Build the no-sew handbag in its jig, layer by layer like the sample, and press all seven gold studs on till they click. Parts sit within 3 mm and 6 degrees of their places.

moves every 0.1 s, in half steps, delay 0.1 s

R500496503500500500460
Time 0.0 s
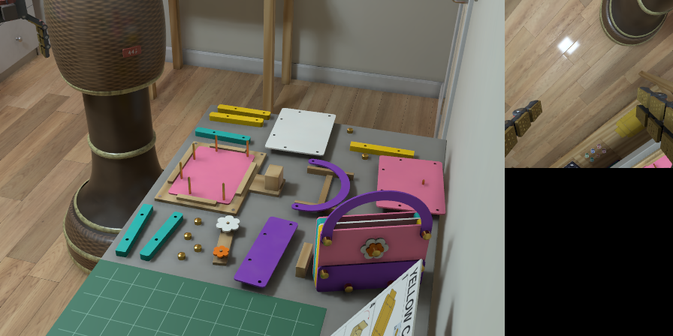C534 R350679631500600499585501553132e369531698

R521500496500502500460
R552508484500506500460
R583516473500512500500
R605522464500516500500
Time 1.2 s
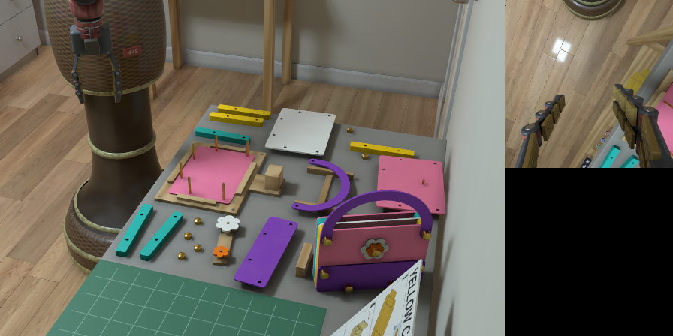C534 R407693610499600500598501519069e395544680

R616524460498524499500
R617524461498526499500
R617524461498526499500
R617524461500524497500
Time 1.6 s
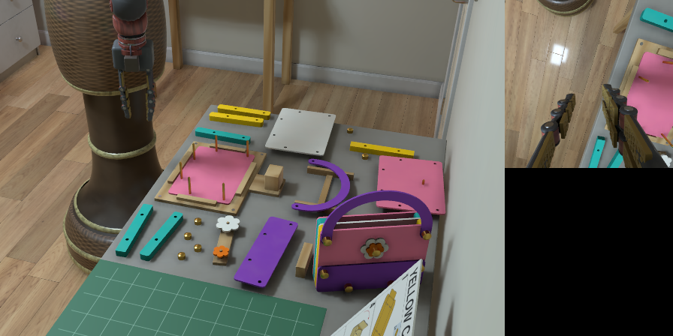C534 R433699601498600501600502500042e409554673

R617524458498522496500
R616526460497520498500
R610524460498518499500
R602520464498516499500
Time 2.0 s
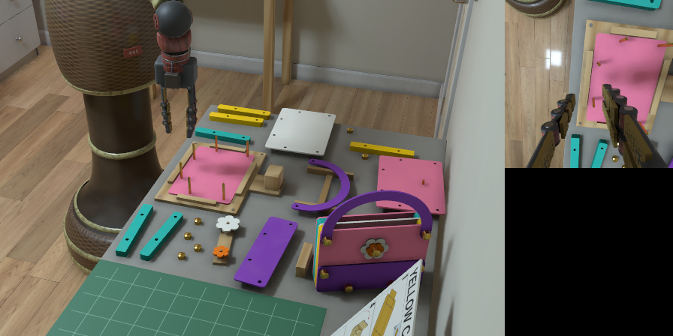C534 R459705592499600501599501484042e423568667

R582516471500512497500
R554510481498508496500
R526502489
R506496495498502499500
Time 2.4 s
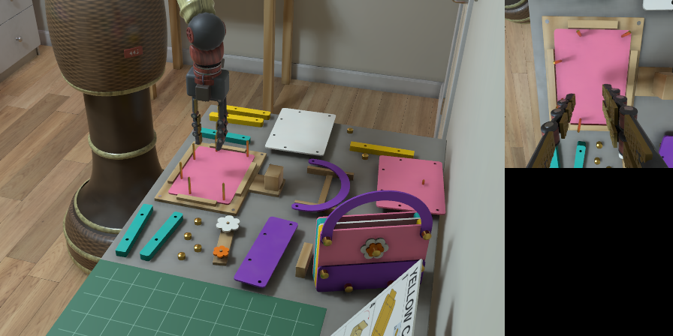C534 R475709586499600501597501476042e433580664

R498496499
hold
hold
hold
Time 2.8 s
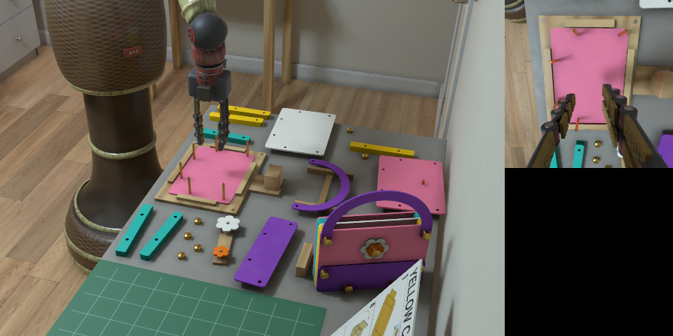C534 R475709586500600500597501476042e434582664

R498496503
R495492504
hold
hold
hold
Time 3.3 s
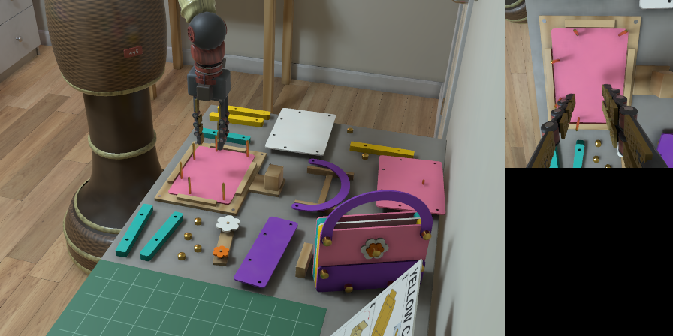C534 R475708586500600500597500476042e433581664

hold
hold
B502494500
B506483500
B510471500
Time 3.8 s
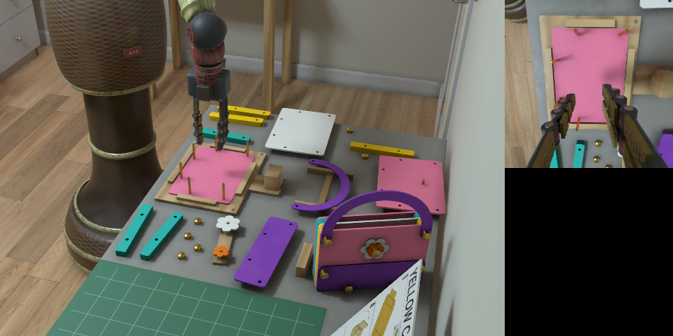C534 R475708585499600500597501476042e433581663

B513461500
B516452500
B519446500
B521442500
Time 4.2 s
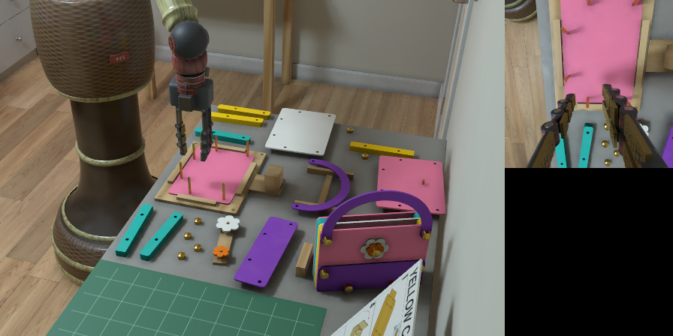C534 R464709572500600500597501476042e422582650

B521440500
B520440500
B519444499
B517450499
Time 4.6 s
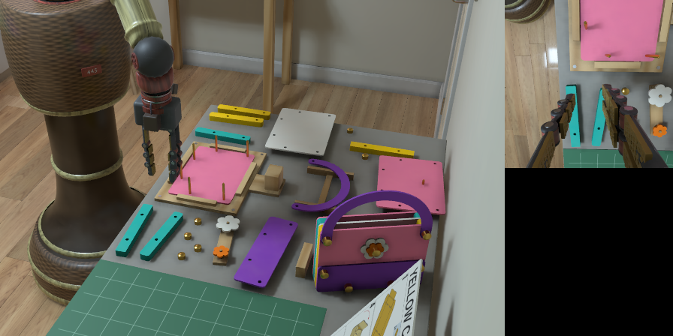C534 R447709551500600500597501476042e405581629

B514458500
B511468500
B508479500
B503490500
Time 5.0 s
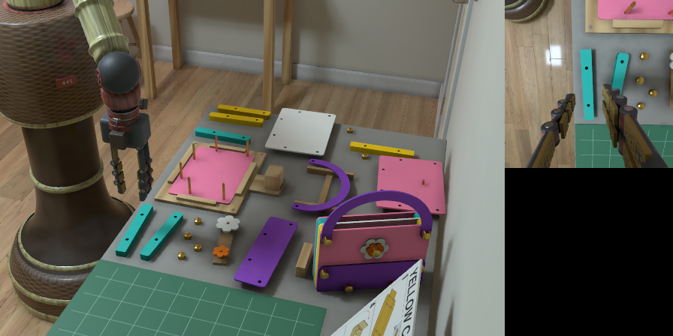C534 R434708535500600501597500476042e393581614

hold
hold
hold
hold
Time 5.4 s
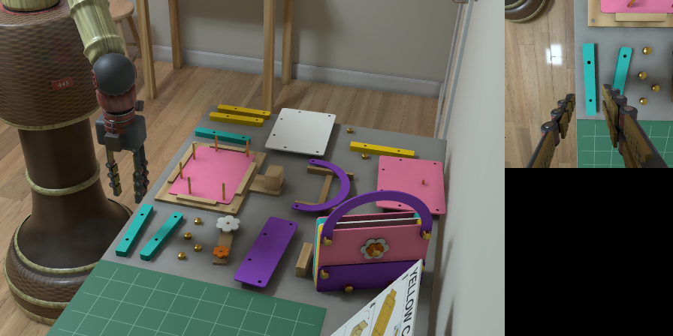C534 R433708534500600500597500476042e391580612

hold
hold
hold
hold
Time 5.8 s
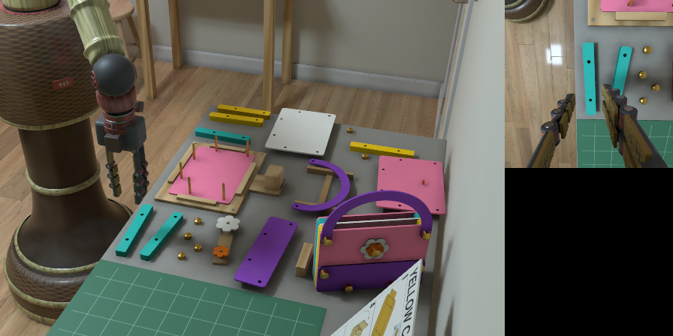C534 R433708533500600500597500476042e391581611

R499518504
R501544506
R501568506
R500574503
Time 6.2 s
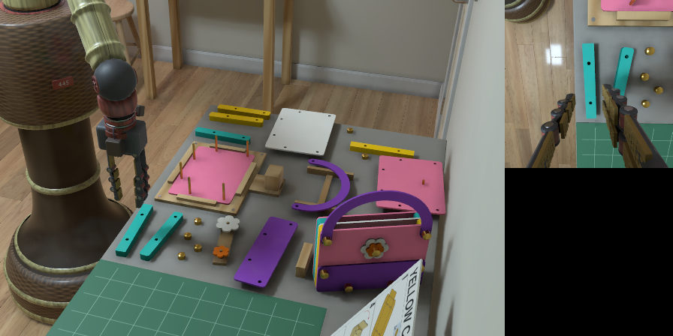C534 R433713534500600500597501476042e392584611

R499570504
R499556502
R499536502
R498524503
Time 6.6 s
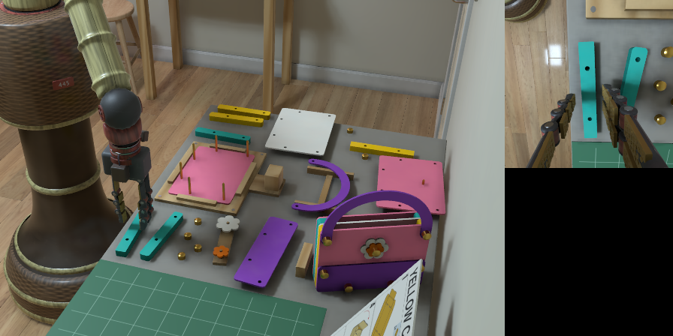C534 R433729534499600501597501476042e393596608

R499510502
hold
hold
hold
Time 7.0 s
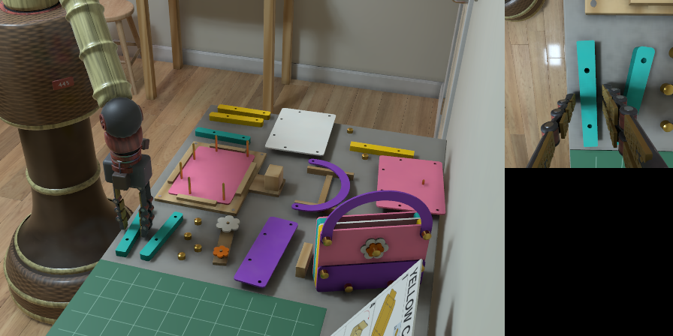C534 R433733534500600500597500476042e394599608

R496496502498500499480
hold
hold
hold
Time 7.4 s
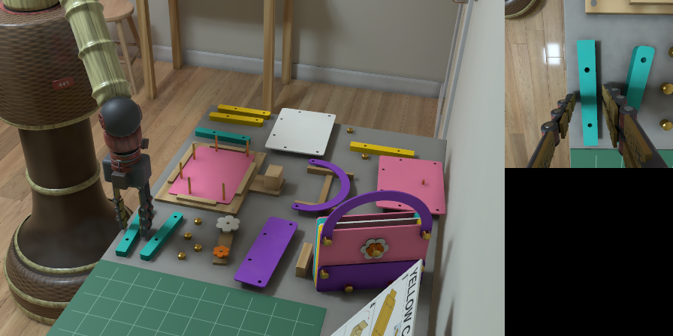C534 R433732534500600500597500476042e393598608

hold
hold
hold
hold
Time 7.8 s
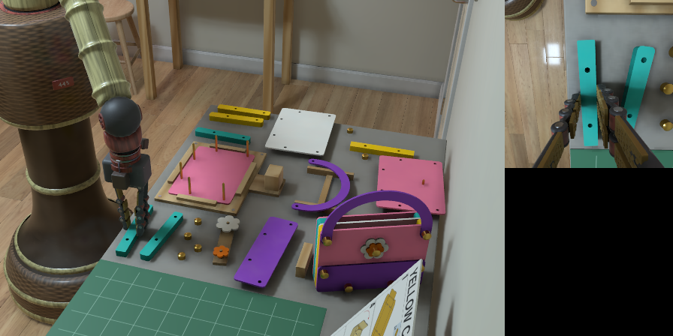C534 R433733534500600500597500476024e393598608

R499492502
R501466506
R504438515
R513422540500502500500
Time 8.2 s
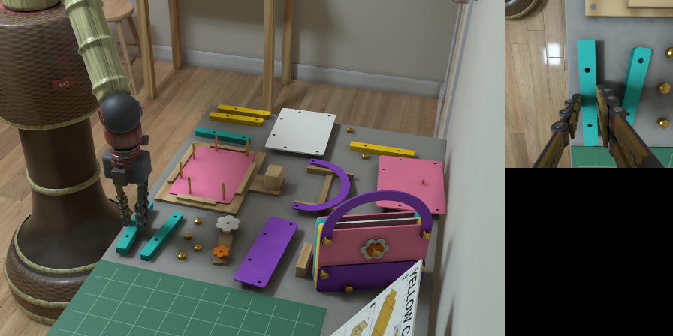C534 R434728534500600500597500476023e393596608

R519424567
R529440587502502501500
R534460598502504501500
R536478602
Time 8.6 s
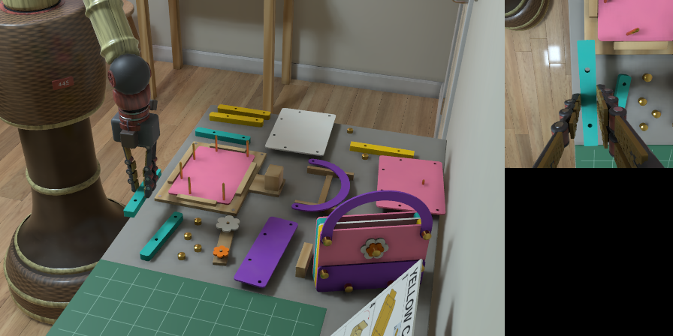C534 R439715550500600499597500474023e395578617

R537484603503504500500
R536492605503504500500
R535494604
R533498600500502500500
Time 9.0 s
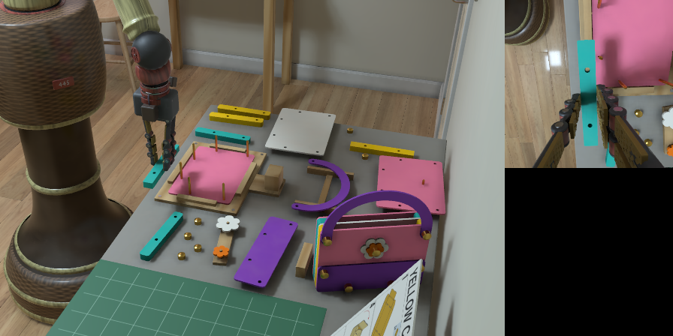C534 R447713572500600500596500472023e400568628

R530498590
R523500570503502500500
R514500545
R504498521
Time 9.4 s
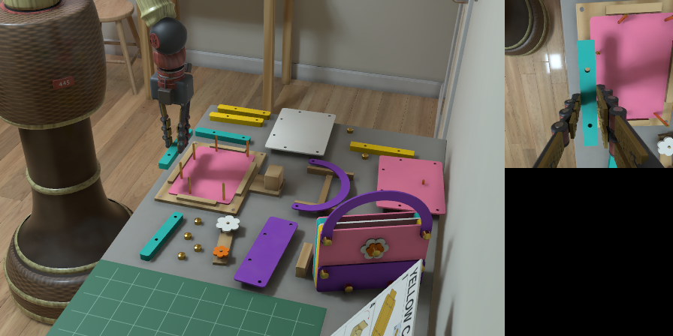C534 R454713590500600499595500470023e405563638

hold
hold
hold
hold
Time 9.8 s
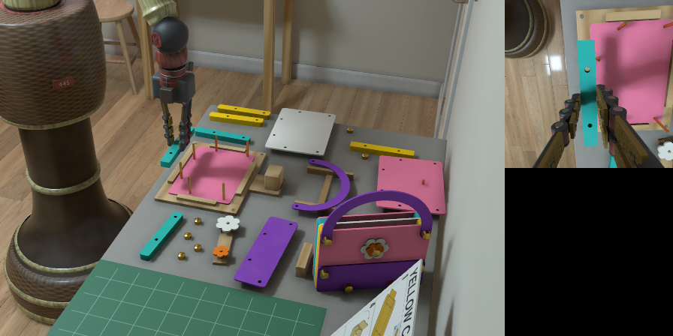C534 R454713591500600500595500470023e406563639

R516500505
R531504508
R525508506
R510508503
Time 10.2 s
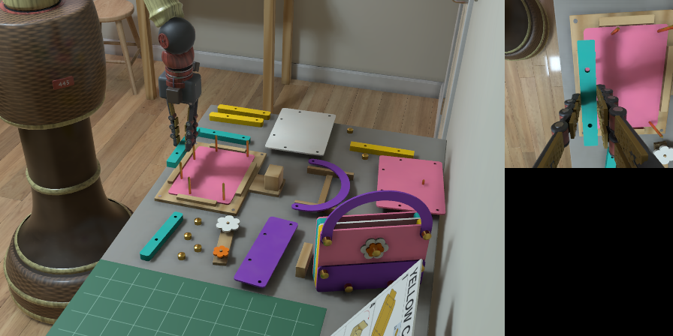C534 R459714592500600500595500470023e408565639

R500508503
R497506500
R497506500
R497506500
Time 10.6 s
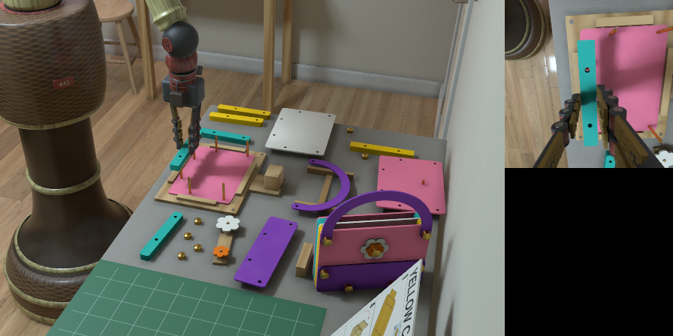C534 R460717592500600500595500470023e410567639

hold
R497498500
hold
hold
R496516502
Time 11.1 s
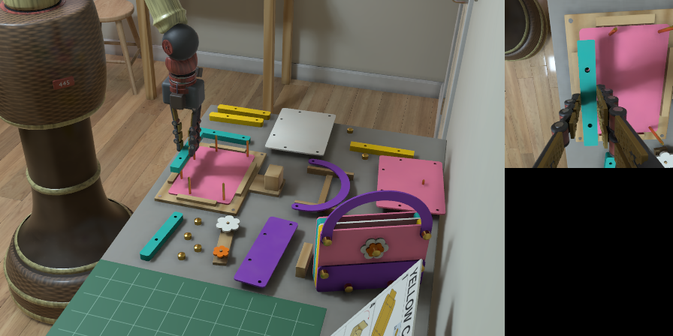C534 R460718592500600500595500470023e410568639

R496534502499500502500
R496538502
R500528500
R497520500
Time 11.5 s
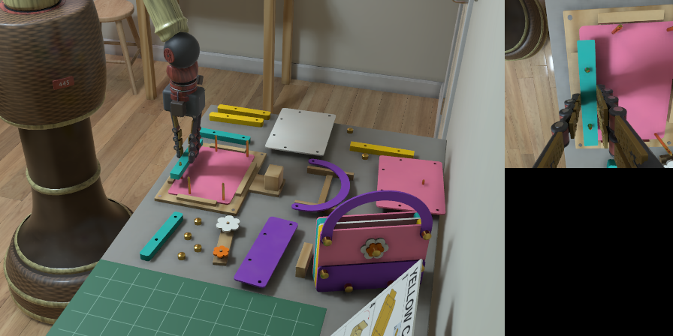C534 R460724592499600500595501470023e412572637

R496514502
R497510500
R497506500
R497502500
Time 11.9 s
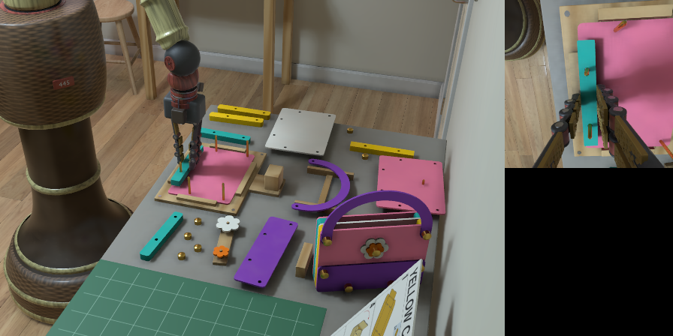C534 R460728592499600500595501470023e413575636

hold
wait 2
R497496500500500500518
hold
hold
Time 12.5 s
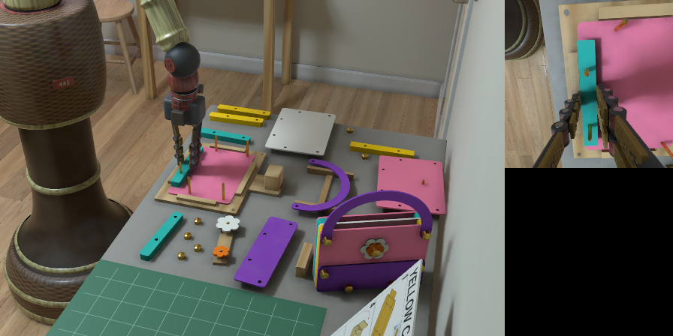C534 R459729592499600500595501470023e413576636

hold
hold
hold
hold
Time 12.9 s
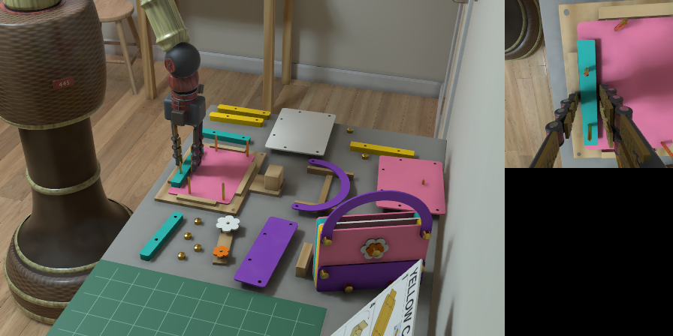C534 R460729592499600500595501470038e413576636

hold
R499478504501492498500
R503450510501478498500
R512430524500458500500
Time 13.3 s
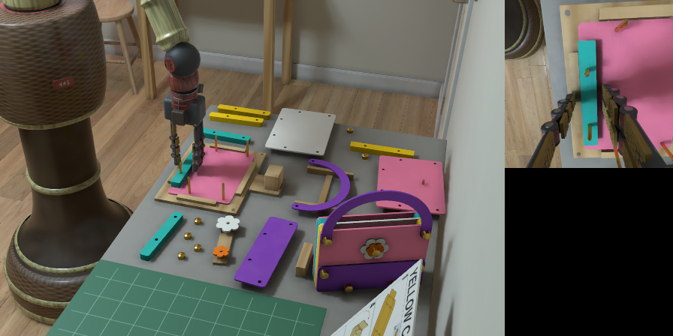C534 R460728593499600500596501472042e413575637

R522430547500440500500
R532446564501430498500
R538466569501426498500
R540482570500424500500
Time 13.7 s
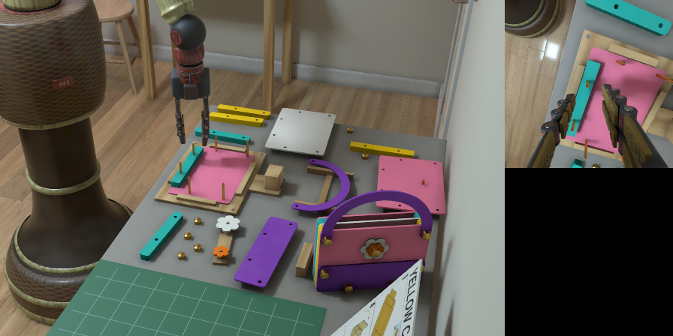C534 R465714602500600500599500513042e412564645

R537490570500424500500
R536496572503426500500
R539502574503426500500
R539512574501430498500
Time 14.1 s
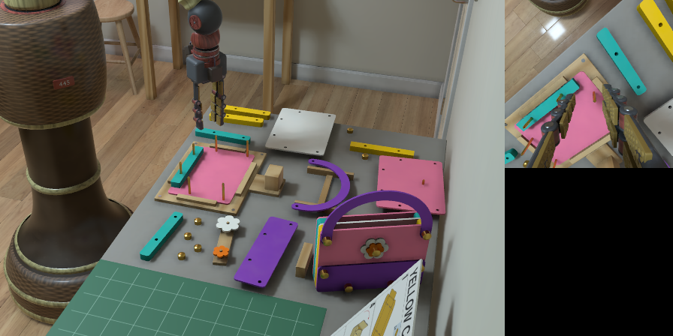C534 R474712617500600499576500565042e417562654

R539522572501436498500
R531526556501450498500
R514524531501470498500
R500514510501488498500
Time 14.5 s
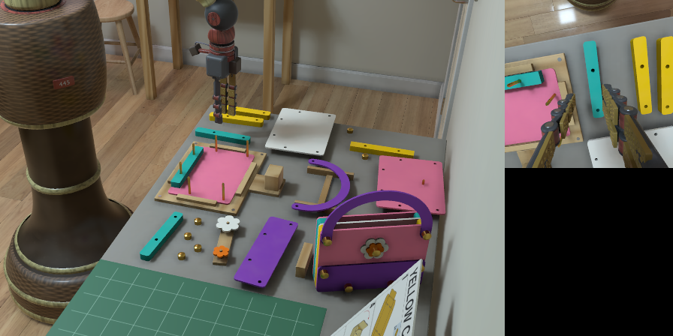C534 R482717632500600499538501592042e424565662

hold
R496498499501500498500
hold
hold
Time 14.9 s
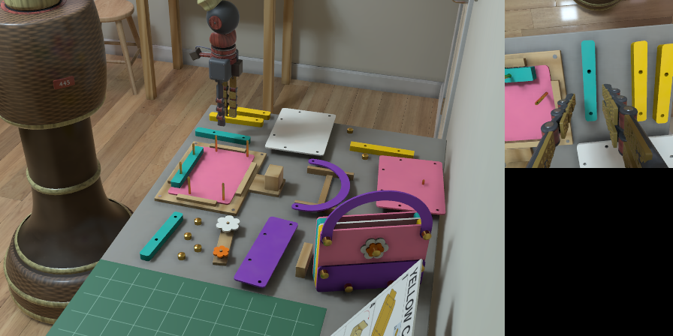C534 R483720633500600500533500595042e424567662

R500516503
R502536504
R499546504
R499542502500500500500
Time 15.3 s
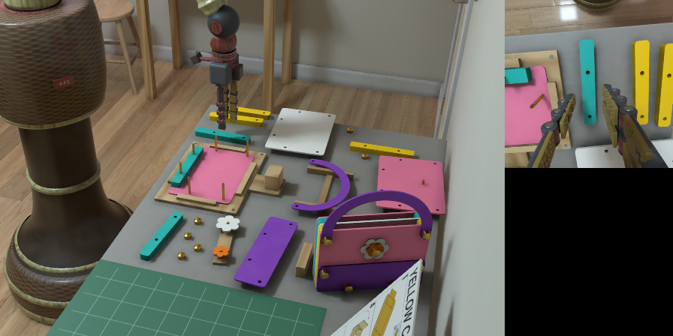C534 R483724634500600500533500594042e426570661

R497534500
R497522500
hold
hold
